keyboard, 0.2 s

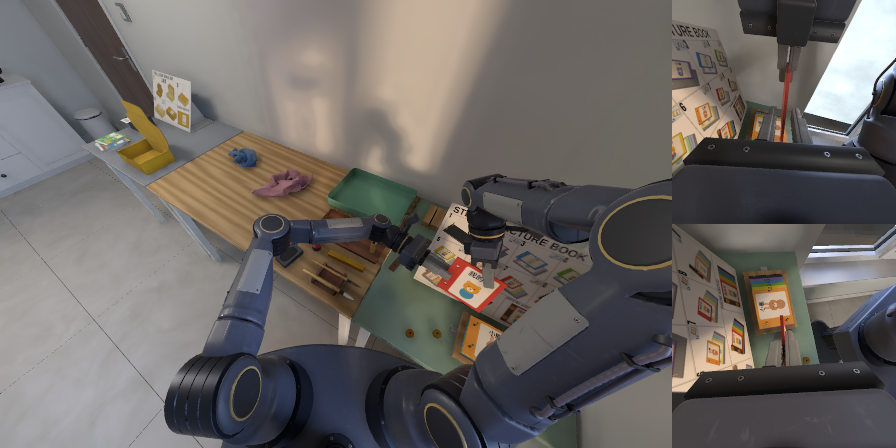R 369 504 240, 25 83 -50, -62 -26 -74, 3. L 298 543 287, 76 3 -65, -62 -26 -74, 20. Base. Head 4 50. Camera 1518, 0 77 64, 100 0 0

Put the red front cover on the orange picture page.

R> x3 L> d8 f1 s7
